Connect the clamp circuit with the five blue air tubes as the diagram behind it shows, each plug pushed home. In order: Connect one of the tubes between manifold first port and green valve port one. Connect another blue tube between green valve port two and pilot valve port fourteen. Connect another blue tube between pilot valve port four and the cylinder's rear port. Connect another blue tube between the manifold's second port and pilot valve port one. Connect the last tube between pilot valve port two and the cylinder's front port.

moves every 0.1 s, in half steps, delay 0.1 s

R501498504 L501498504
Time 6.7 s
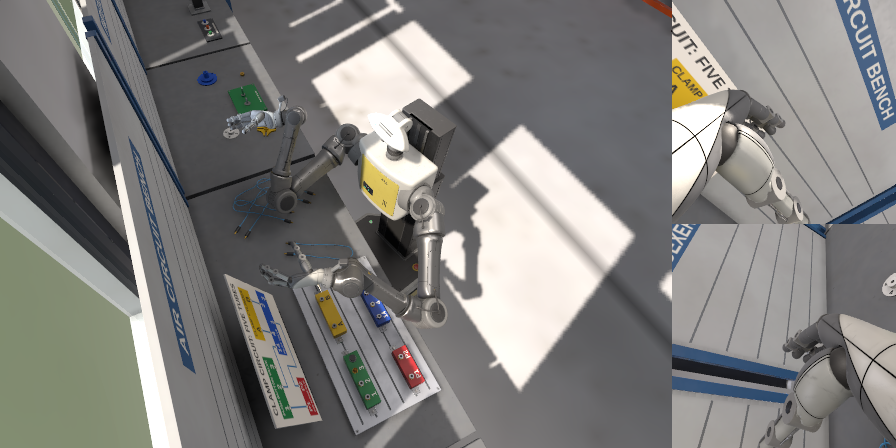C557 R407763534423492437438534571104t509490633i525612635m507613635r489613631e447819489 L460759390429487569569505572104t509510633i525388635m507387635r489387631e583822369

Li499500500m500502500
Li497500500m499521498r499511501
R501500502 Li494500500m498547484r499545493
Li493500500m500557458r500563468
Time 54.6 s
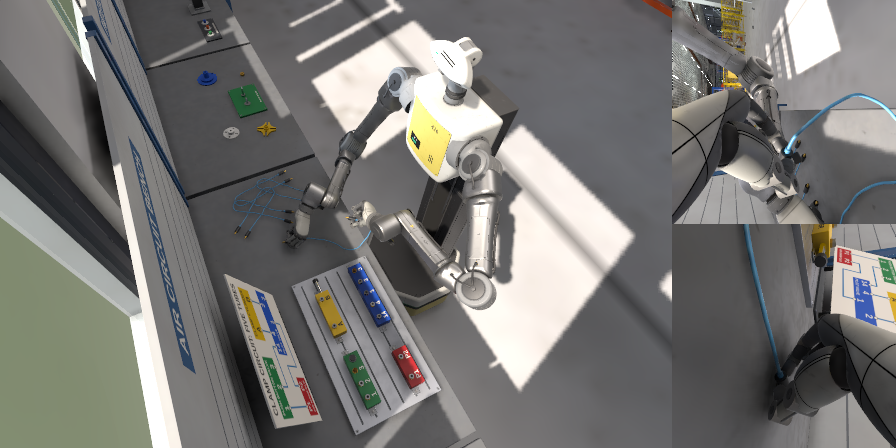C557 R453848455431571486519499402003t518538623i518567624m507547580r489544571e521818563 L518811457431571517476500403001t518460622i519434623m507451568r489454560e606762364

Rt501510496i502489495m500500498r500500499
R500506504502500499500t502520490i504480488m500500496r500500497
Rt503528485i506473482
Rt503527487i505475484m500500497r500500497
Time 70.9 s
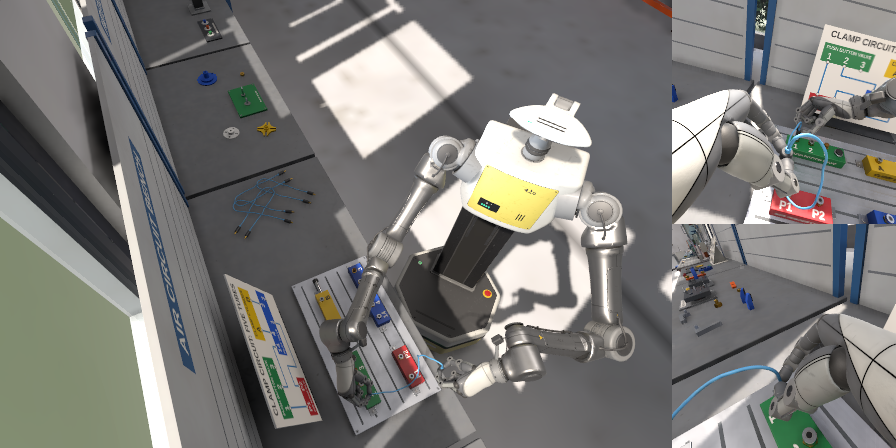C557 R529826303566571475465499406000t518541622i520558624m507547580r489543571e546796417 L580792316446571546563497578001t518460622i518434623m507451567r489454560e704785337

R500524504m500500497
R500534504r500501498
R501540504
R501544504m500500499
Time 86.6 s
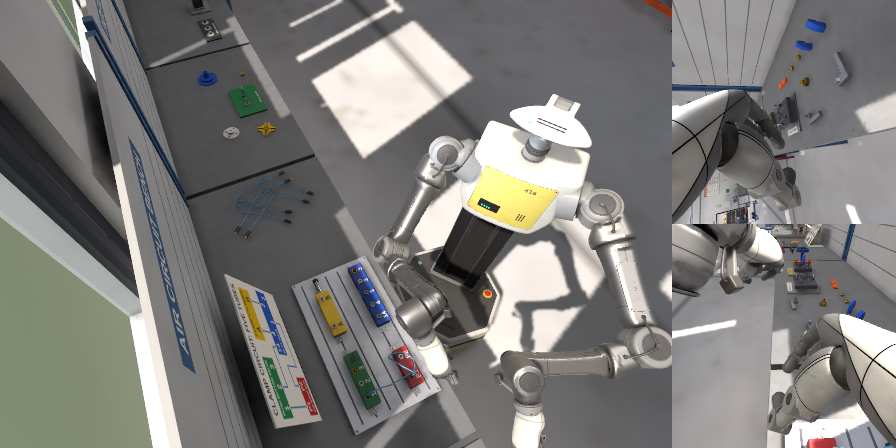C557 R589795319554584507513500401015t516529623i518573623m507547580r489543571e551799416 L633790262560571463553500585014t516471622i518427624m507453580r489457571e703752322

B500499499
B499494494
B497485486
R496498506 B495474476
B494464466
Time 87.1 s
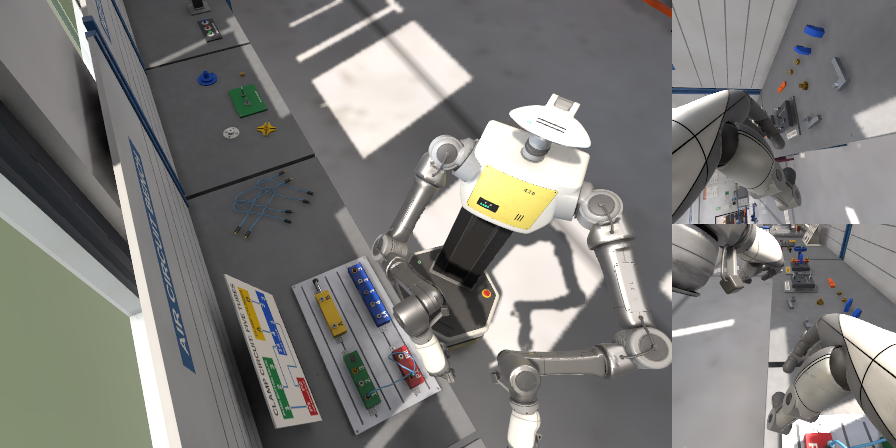C557 R586795321554584506511501401015t516529623i518573623m507547580r489543571e548799420 L629791263559571462555500584014t516471622i518427624m507453580r489457571e698752323

B492455457
B489448449
B487441442
B486436438
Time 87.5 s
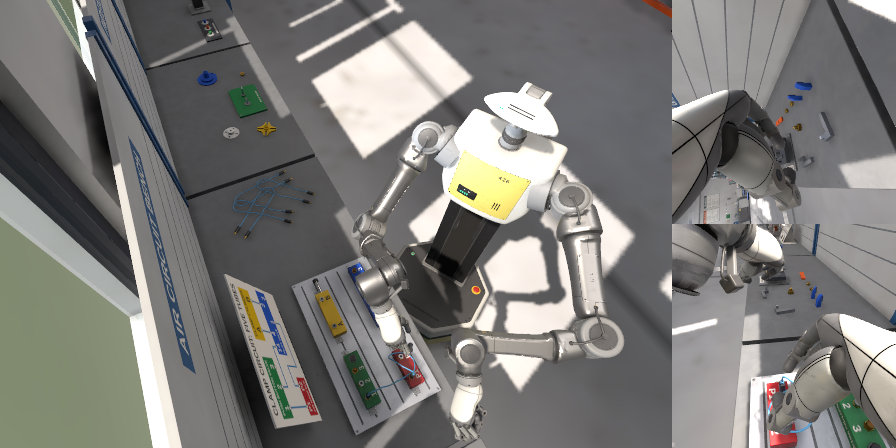C557 R550795347555584499497500400015t516529623i518573623m507547580r489543571e524799454 L584790283553571454566499575014t516471622i518427624m507453580r489457571e657752334

B486432434
B485431432
B485430432
B485431434
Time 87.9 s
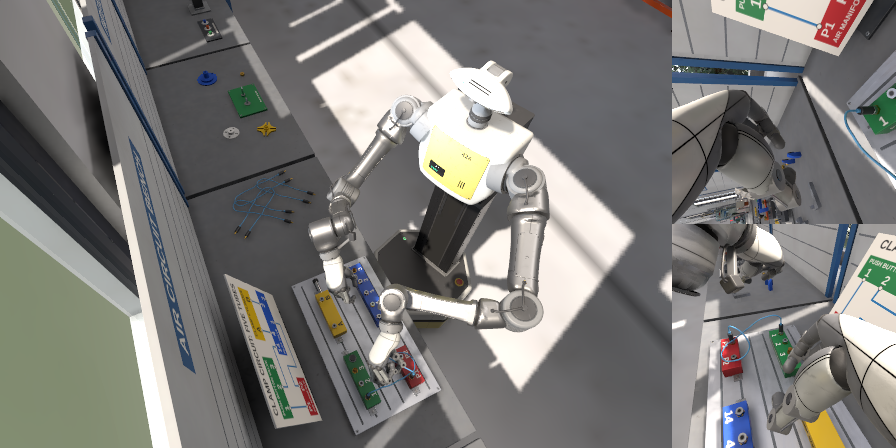C557 R508795388554584488478500402015t516529623i518573623m507547580r489543571e504799498 L530790319544571445579499562014t516471622i518427624m507453580r489457571e611752355

B485434436
B486439440
B488446446
B491453454
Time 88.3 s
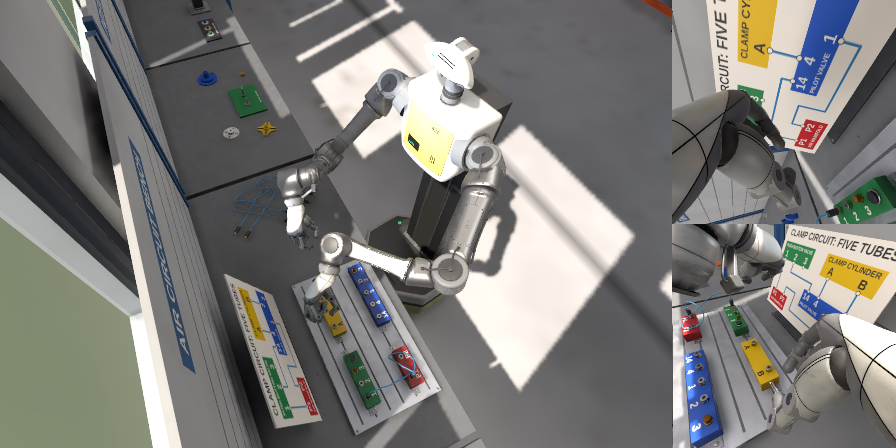C557 R477795434551583479461500408015t516529623i518573623m507547580r489543571e493799541 L487790363533571437588499547014t516471622i518427624m507453580r489457571e574752382

B493461463
B495470472
B497481481
hold
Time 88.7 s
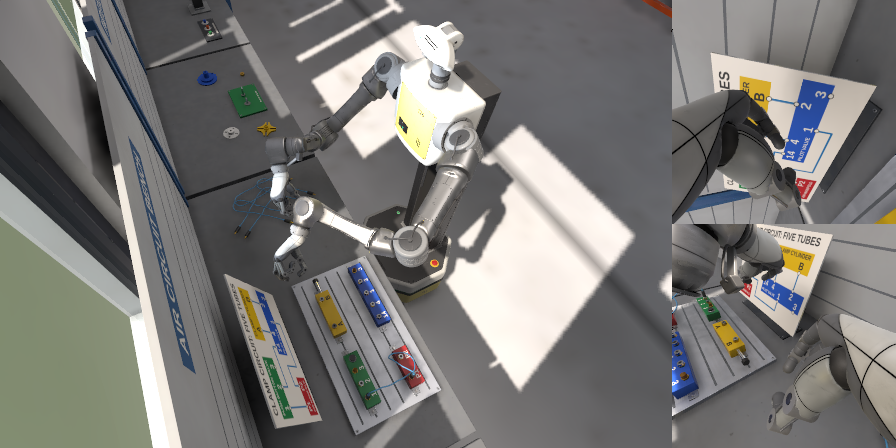C557 R463795462548583474452500412015t516529623i518573623m507547580r489543571e490799563 L466790390527570434593499538014t516471622i518427624m507453580r489457571e557752398

hold
hold
hold
hold
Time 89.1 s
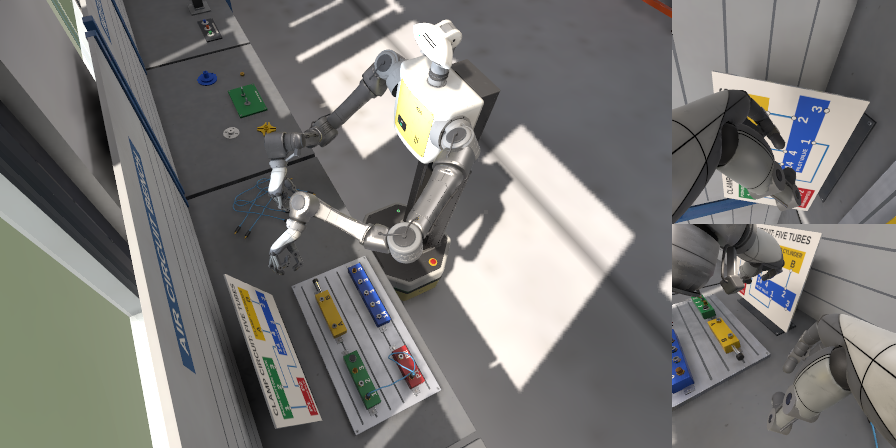C557 R463795463548584474451500413015t516529623i518573623m507547580r489543571e490799564 L465790390526571435593500537014t516471622i518427624m507453580r489457571e556752398

hold
R494506513500498500500
R488516518500494500500 L503498501
R473532530500488500500
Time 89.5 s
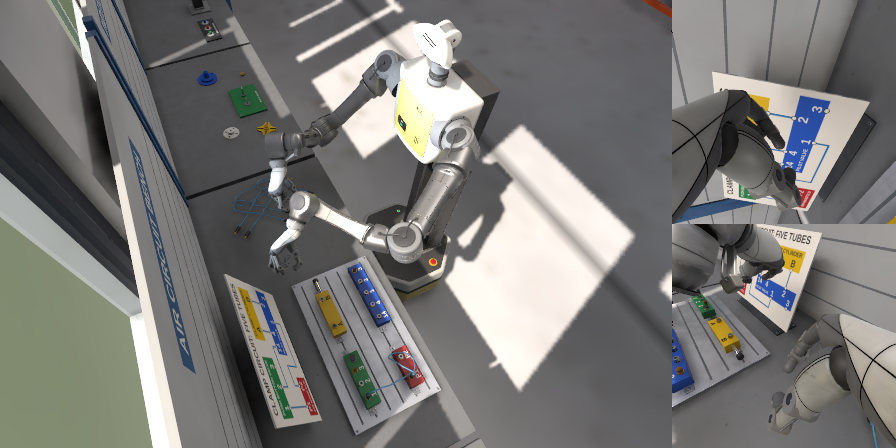C557 R462795464548584474452500412015t516529623i518573623m507547580r489543571e489799564 L465790391526571434593500537014t516471622i518427624m507453580r489457571e556752398

R462546545500484500500
R448564561500480500500
R443574569498476501500
R441582570498474501500
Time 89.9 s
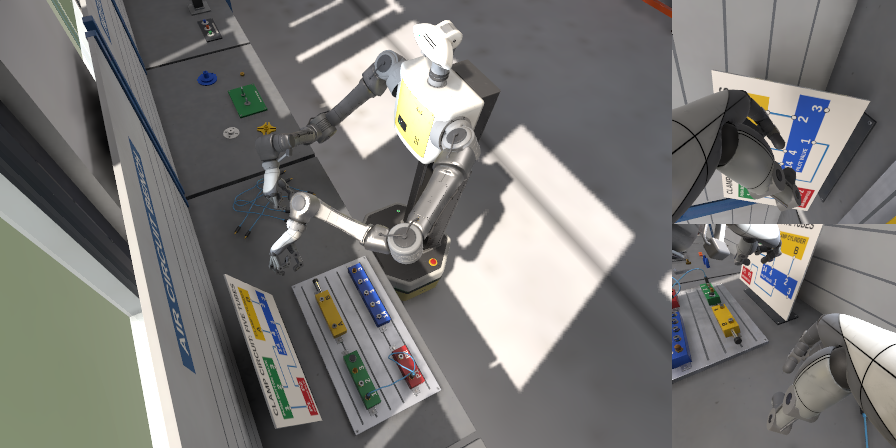C557 R454807474551584481464500407015t516529623i518573623m507547580r489543571e487798573 L465790391526571434593500537014t516471622i518427624m507453580r489457571e556752398

R443586569500476500500
R451588562500476500500
R460588556501478502500
R470578546501484502500
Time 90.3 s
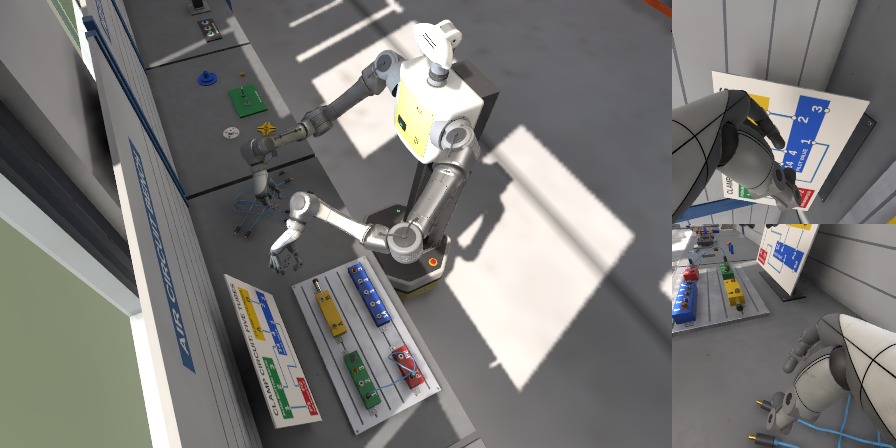C557 R443826488554583489481500402015t516529623i518573623m507547580r489543571e483794575 L465790391526571434593500537014t516471622i518427624m507453580r489457571e556752398

R481564533501490502500
R493544520501494502500
R498528511
hold
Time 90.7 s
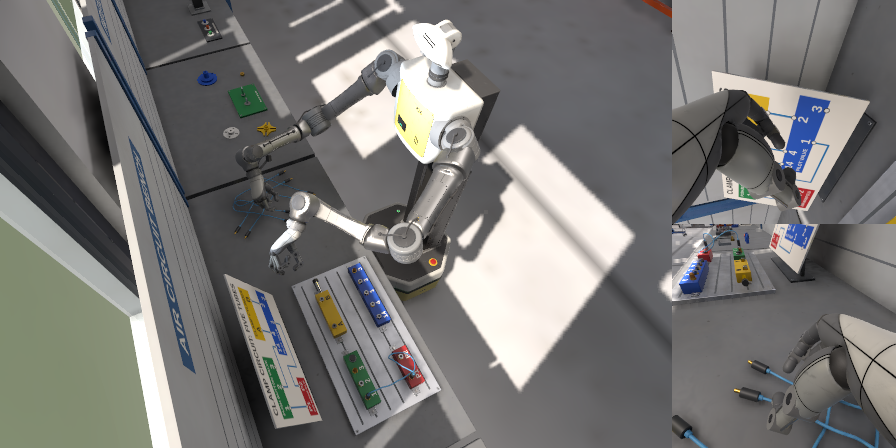C557 R439838494555583493488500401015t516529623i518573623m507547580r489543571e482793574 L465790391526571434593500537014t516471622i518427624m507453580r489457571e556752398

R503502501
hold
R503498501
hold
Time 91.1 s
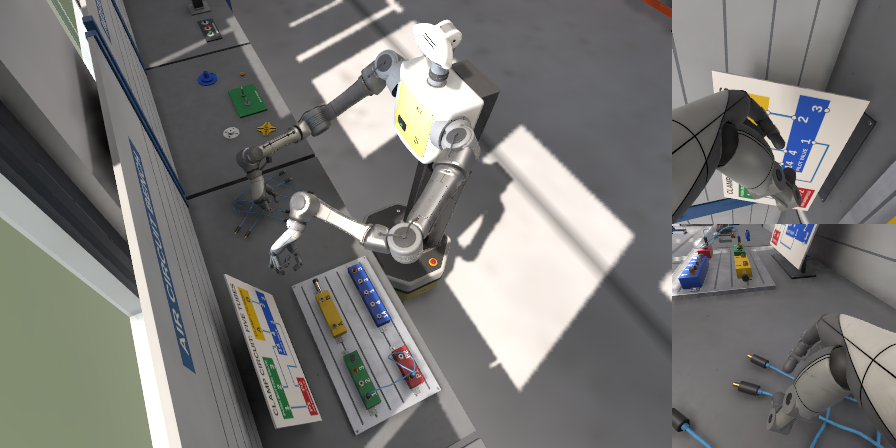C557 R439839494554584493488500401015t516529623i518573623m507547580r489543571e482793574 L465790391526571434593500537014t516471622i518427624m507453580r489457571e556752398

hold
R509502501
R517508500
R529518497
R537526496
R539530496
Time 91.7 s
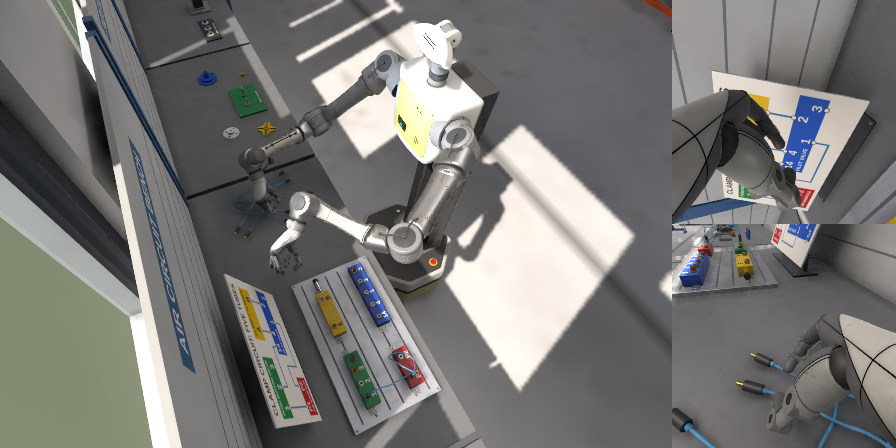C557 R442842494554584493488500401015t516529623i518573623m507547580r489543571e486797576 L465790391526571434593500537014t516471622i518427624m507453580r489457571e556752398

R536528495498502501500
R529524497
R522520500500500500500
R513512499
